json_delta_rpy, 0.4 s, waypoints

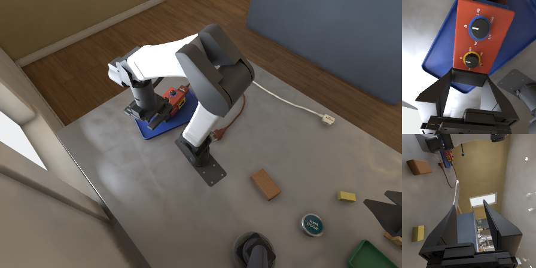R 249 -74 178, 1 100 1, 1 -1 100, 60. L 44 501 44, 0 5 -100, 33 -94 -5, 61. Camera -119 55 631, 32 42 -85, 80 -60 0

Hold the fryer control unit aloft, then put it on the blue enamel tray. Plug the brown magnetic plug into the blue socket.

{"right": {"position": {"x": 0.0, "y": 0.1, "z": 0.0}}, "left": {"position": {"x": 0.0, "y": 0.2, "z": -4.4}, "rotation": {"roll": 0.3, "pitch": 0.1, "yaw": 0.0}, "grip": 0.68}}
